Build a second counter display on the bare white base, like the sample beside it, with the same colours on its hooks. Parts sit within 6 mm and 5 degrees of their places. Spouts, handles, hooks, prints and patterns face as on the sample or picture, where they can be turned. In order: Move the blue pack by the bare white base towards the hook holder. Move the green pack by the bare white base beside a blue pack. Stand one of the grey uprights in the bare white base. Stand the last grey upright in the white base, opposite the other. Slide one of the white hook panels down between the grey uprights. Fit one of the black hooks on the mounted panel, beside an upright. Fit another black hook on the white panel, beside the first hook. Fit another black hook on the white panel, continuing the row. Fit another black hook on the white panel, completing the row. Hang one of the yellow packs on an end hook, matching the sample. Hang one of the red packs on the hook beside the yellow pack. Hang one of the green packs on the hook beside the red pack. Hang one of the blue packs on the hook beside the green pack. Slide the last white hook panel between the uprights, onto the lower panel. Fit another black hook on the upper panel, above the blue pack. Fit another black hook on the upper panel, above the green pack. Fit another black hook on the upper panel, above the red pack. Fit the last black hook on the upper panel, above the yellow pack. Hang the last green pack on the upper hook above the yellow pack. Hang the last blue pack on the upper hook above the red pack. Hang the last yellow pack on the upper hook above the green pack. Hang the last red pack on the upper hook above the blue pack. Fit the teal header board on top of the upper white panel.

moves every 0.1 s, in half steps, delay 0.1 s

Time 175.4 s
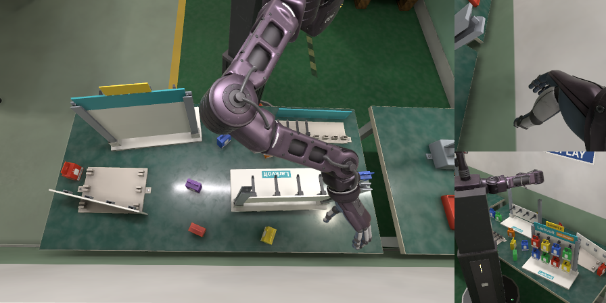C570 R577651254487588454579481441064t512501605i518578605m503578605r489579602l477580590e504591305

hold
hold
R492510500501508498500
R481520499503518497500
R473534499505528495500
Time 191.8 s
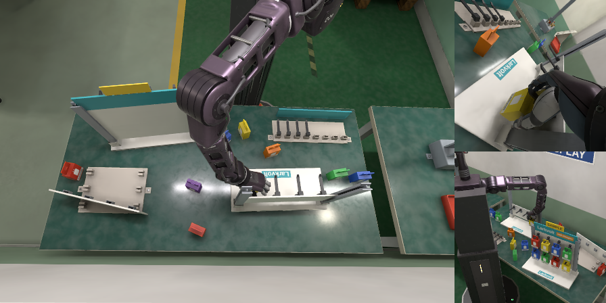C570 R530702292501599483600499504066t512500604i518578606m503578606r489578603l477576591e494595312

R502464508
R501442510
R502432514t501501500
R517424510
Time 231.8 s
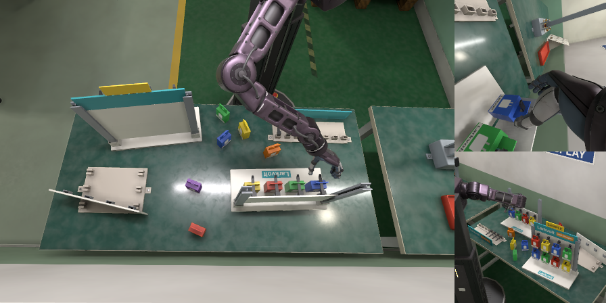C570 R588690301502584446600499502063t512502605i517577605m503577605r490577602l477578591e510621346

hold
hold
R502500501
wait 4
Rt500497500i501504500m500502500r500494499l501500500
Rt500493500i502508500m501506500r500478493l502484502
Rt500490499i502510499m502510500r501461475l505463492
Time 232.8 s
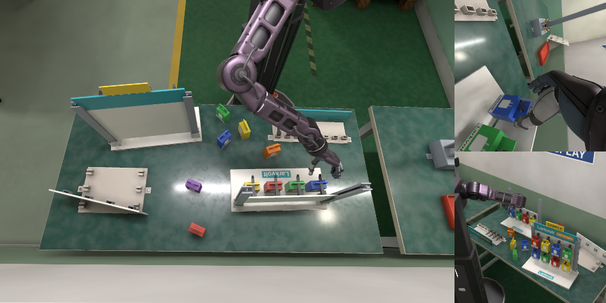C570 R589690301502584446600499502068t512499605i518581606m503579605r490570601l477575592e511621346

Rt501491499i501506500m502511500r502463458l506455470
Ri501504499r502478462l503472459
Rr501494477l501491468
Rt500499500l499502487
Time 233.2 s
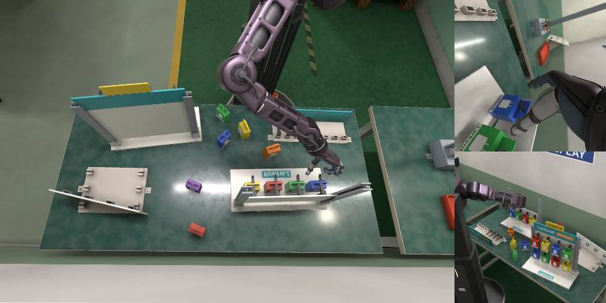C570 R589690301502584446600499502080t513490603i520587605m505589605r492533558l482532555e511621346

Ri500502499r500501497l501500497
R492488502502504499500t500511501i500489500m500488500r500500499l500500497
R476472502503512497500t500512501r500500499
R453450504505520495500t500513501i500490500m500489500
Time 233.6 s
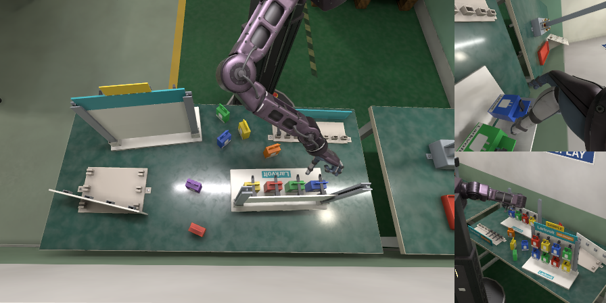C570 R587688301501585447600499499069t513498605i520578606m505581605r492534556l482532550e509620346

R436432506506526492500t500511500i500491500m500488500
R425418505508530492500t500512500i500488500m500488500
R423416506510532491500t500512500m500488500
R424416503510534491500t500511500i500490500m500488500
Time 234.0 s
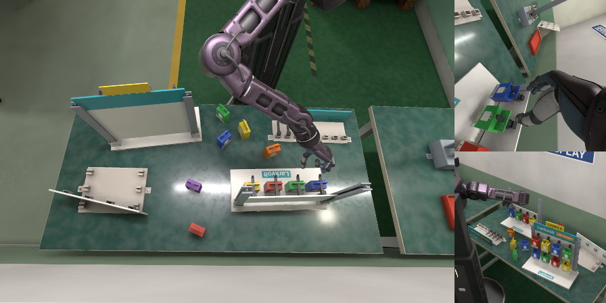C570 R573674302496587452598493480043t513511605i520566606m505567605r492534556l482533550e497605350

R424416503512534491500t500510500i500495500m500495500
R424416503510534491500t500503500i500494500m500495500
R423416506510534491500t500503500m500496500
R423416506510534489500t500503499i500496499m500496499e480384549
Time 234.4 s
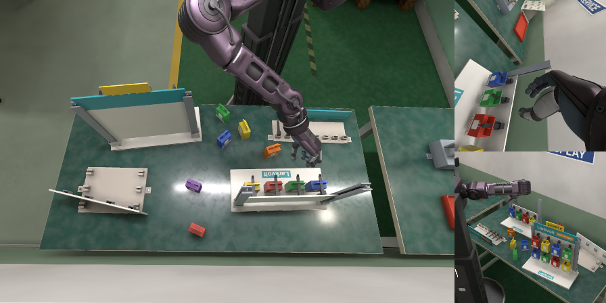C570 R557657303491591459590490458028t513519605i520559606m505560606r492534556l482533550e491580355

R420416504512534489500t500511497i500494498m500494498r500500498l501501499
R422418504512532491500t500503499i500498499m500498499r500501500l501500500
R429424504511530493500t500506499i500497500m500497500r500500499l501500499
R443438503507526494500t500496501i500503501m500502501r500500501l500500501
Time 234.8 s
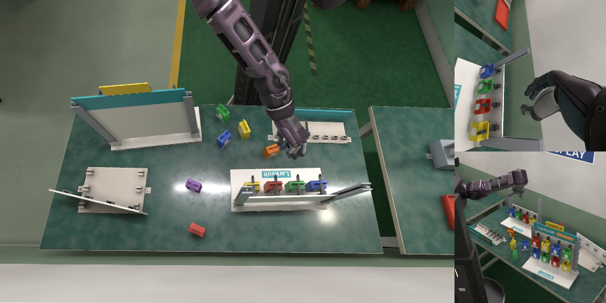C570 R542641304489594468578488438018t513525603i520555604m505556604r492534555l482533549e489560366

R457452501505520495500t500496501
R473470501503512497500l500500501
R489486499502506499500
R500496500
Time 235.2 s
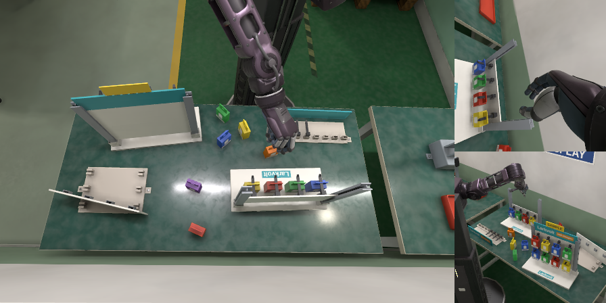C570 R535634304489595471571487430023t513521604i520558605m505557605r492534555l482533550e490552372

hold
R502500501
R502498501
R502488501e500490500
R502472501e500474500
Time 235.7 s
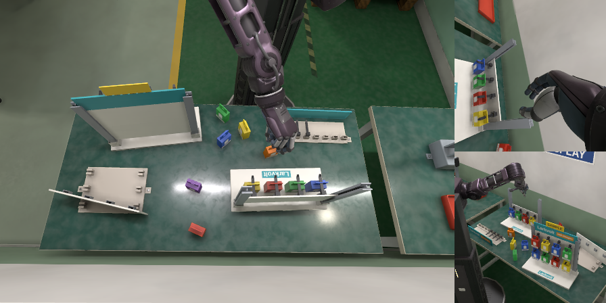C570 R535634304489595471571487430024t513521604i520558605m505557605r492534555l482533550e491552372

R502458499e500460500
R502454501e500454500
R502460501e499462496
R502476501e499476496
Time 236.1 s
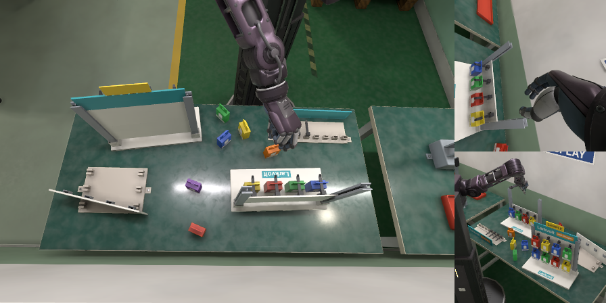C570 R535626304489595471571488430024t513521604i520558605m505557605r492534555l482533550e491543372

Re498494499
hold
hold
hold
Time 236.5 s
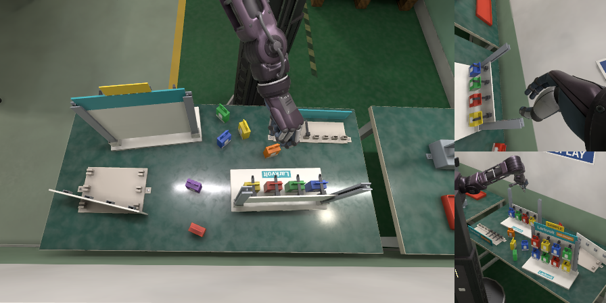C570 R535625304489595471571488430024t513521604i520558605m505557605r492534555l482533550e490542372

hold
B500499500
B499496499
B498490497
B497483495
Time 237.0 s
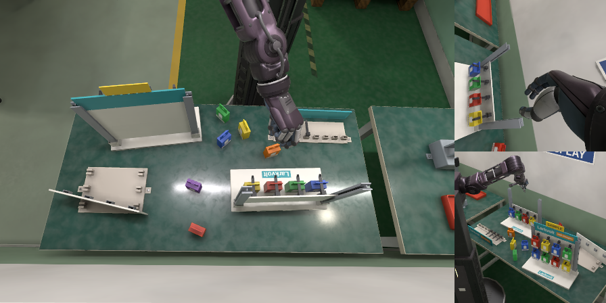C570 R534624304488595471571488430024t513521604i520558605m505557605r492534555l482533550e489542371

B495476493
B494470492
B492464490
B492459488
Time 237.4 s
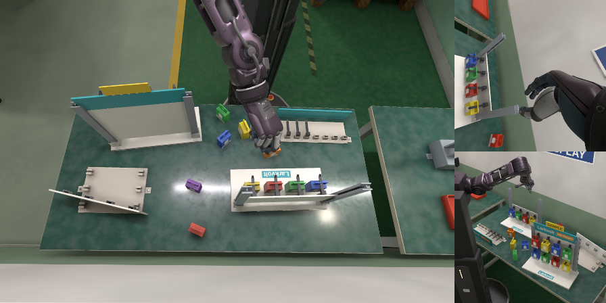C570 R519625299488595472569488429024t513521604i520558605m505557605r492534555l482533550e476543368

B490456487
B490452486
B489447485
B488444483
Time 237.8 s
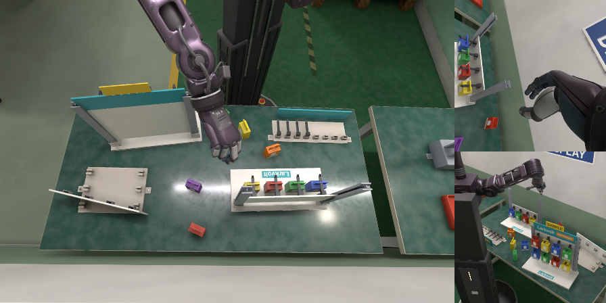C570 R495624294487595472566488426024t513521604i520558605m505557605r492534555l482533550e454542364

B487443483
B487441482
B487440483
B487440483
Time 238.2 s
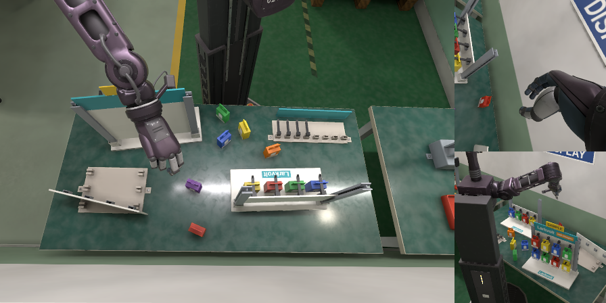C570 R464625287485595473562488423024t513521604i520558605m505557605r492534555l482533550e428542360

B487441483
B488444483
B488444483
B489448485
